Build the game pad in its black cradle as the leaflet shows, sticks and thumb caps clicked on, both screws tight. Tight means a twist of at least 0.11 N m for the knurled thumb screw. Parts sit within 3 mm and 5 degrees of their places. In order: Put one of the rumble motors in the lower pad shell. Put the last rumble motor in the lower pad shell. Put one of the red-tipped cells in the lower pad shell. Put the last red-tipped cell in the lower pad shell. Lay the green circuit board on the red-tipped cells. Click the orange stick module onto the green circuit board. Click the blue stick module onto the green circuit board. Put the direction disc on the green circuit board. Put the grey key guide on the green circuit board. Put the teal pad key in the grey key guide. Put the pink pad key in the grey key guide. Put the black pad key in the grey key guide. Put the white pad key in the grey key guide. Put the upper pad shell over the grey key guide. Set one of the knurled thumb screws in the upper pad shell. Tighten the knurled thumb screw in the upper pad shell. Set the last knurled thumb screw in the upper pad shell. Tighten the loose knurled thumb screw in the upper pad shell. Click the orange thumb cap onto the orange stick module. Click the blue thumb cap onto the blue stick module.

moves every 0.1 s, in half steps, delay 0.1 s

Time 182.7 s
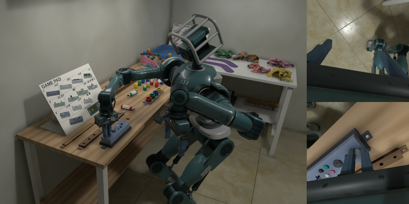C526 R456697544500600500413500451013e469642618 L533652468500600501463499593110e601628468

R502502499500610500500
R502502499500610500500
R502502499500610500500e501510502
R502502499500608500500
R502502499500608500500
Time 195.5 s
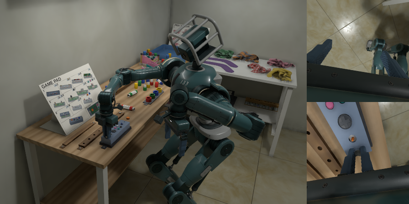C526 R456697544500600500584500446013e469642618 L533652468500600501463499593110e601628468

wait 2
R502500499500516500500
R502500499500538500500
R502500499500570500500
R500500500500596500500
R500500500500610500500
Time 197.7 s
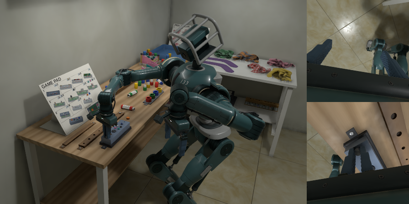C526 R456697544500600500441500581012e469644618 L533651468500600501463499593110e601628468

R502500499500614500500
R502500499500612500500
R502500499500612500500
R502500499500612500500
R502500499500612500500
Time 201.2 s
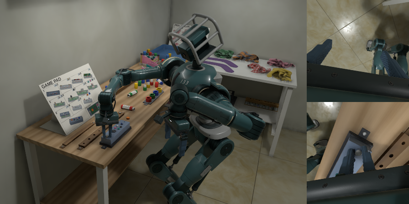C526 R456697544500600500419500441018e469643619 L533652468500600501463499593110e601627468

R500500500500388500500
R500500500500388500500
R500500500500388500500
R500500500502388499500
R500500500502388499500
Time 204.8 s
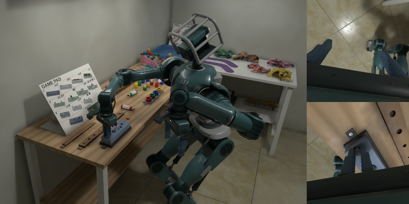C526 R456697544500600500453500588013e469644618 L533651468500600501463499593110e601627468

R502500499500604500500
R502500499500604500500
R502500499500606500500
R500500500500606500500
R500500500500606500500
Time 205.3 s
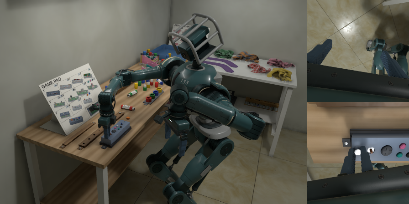C526 R456697544500600500546500589013e469644618 L533652468500600501463499593110e601627468

R498500501500606500500
R500500500500606500500
R500500500501600502500
R501500502500562500500
R501500502500524500500
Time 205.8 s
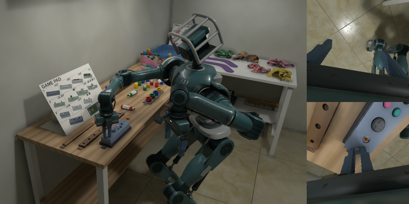C526 R456697543500600500594500534013e469645618 L533652468500600501463499593110e601627468

hold
hold
R501500502502512499500
R501500502502520499500
R501500502500516500500
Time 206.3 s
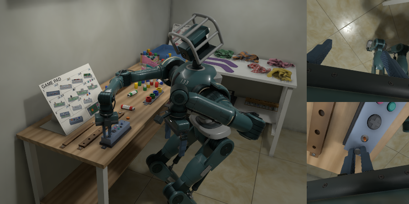C526 R456697544500600500597500524013e469645618 L533652468500600501463499593110e601627468

hold
hold
R500500500502500499510
R500500500502500499506
hold
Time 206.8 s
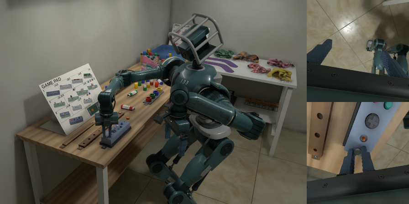C526 R456697544500600500598500522019e469645618 L533652468500600501463499593110e601627468

hold
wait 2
R500484500500498500500
R500470504500492500507
R504462526500464500500
R505464551500436500500
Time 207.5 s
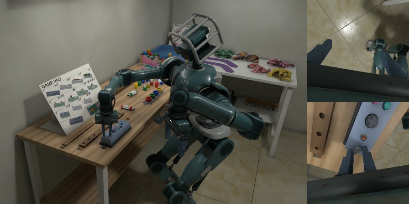C526 R456692546500600500594500533026e468642620 L533652468500600501463499593110e601627468

R506478571499422498500
R510494581499420498500
R510504585500420500500
R510508585502420499500
R510510585502420499500
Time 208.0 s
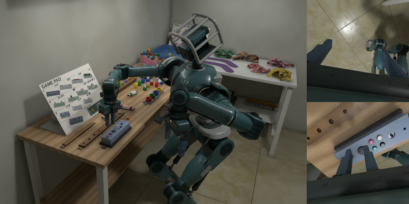C526 R458689565499600499554501584026e463643642 L533652468500600501463499593110e601627468

R510510585502420499500
R509508584502420499500
R509508584501418497500
R509508584501420497500
R510508585500420500500
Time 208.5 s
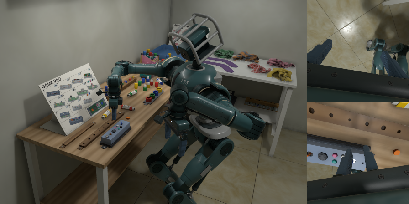C526 R460692588500600500482500598026e464644665 L533652468500600501463499593110e601627468

R507506585500420500500
R507506585502420499500
R509510584502420499500
R511516583499418498500
R508524575499418498500
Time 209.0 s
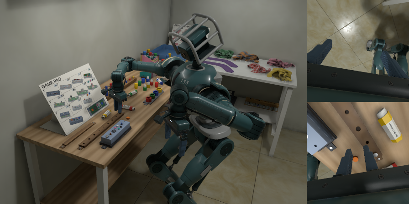C526 R462695613500600500416500554026e473645688 L533652468500600501463499593110e601627468

R507534564500422500500
R505534539502438499500
R502528515502458499500
R499516503500478500500
hold
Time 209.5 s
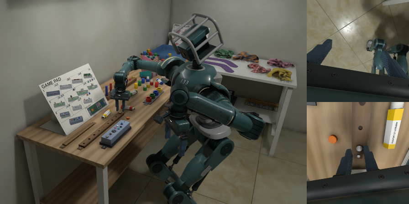C526 R463702622500600500400500509026e479647696 L533652468500600501463499593110e601627468

hold
hold
R497504499
R496506500
R496510500
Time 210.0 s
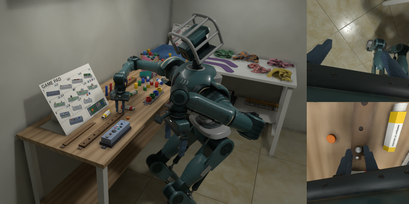C526 R463703622500600500400500508026e479648696 L533652468500600501463499593110e601627468

R500512500
R500512500
R500510500
hold
hold
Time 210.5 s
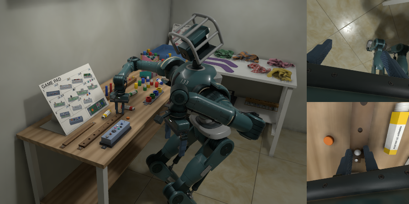C526 R463705622500600500400500508026e479648696 L533652468500600501463499593110e601627468

R500500500500500500474
hold
hold
hold
hold
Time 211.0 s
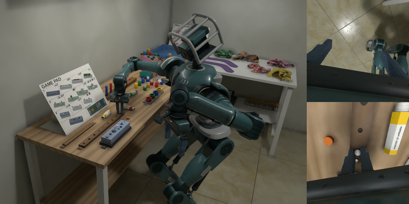C526 R462705622500600500400500508013e479648696 L533652468500600501463499593110e601627468

hold
R500484500
R501466497500494500500
R503456486500468500500
R508454471500440500500
R512462455500424500500e470482460
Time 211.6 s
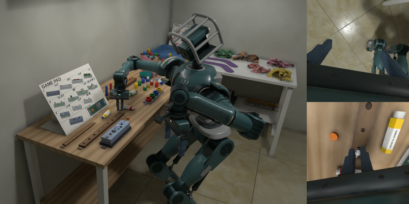C526 R463697619500600500401500485012e477646694 L533652468500600501463499593110e601627468

R513472445500420500500
R514482439500418500500
R516488438499418498500
R516490438499418498500
R516490438500418500500
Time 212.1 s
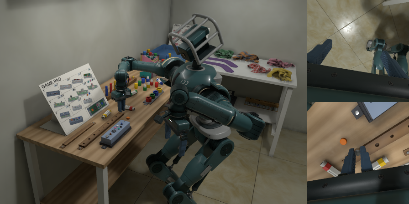C526 R468692603500600500439500421012e469644679 L533651468500600501463499593110e601628468

R516492438500416500500
R516494438500416500500
R515500437500418500500
R514506442498422501500e488496442
R511516460499436498500
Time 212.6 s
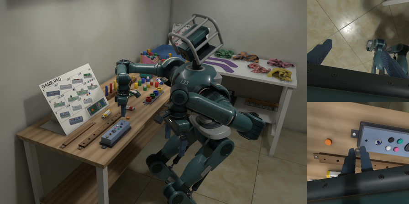C526 R472691587500600500511500401012e464644661 L533652468500600501463499593110e601628468

R506520482499456498500
R501516494500476500500
hold
R500500500
hold
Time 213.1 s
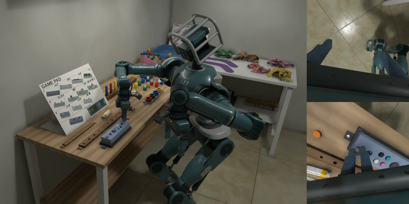C526 R473694584500600500532500405012e463645659 L533652468500600501463499593110e601628468

hold
R502500499
R505502497
R505508497
R502512499
R500510500
R500510500
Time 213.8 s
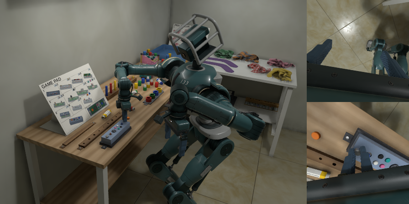C526 R474695584500600500531500405012e463646658 L533651468500600501463499593110e601628468

R500506500
hold
hold
hold
R500502500499546498500
